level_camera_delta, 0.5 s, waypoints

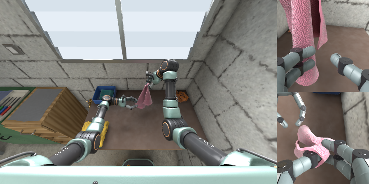R 73 496 482, -40 88 27, 6 -27 96, 0, tips 0 -3 141, 12 5 144, -12 4 143. L -21 658 423, 95 31 10, 10 0 -99, 24, tips 0 21 146, 12 -20 146, -12 -20 146. Base. Head 0 50. Camera 858, 0 77 64, 100 0 0

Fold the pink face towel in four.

R500500499500500500500t500520486i500482490m500484492 L500500499500500500501t500500500i500500500m500500500 B499500500 E500500
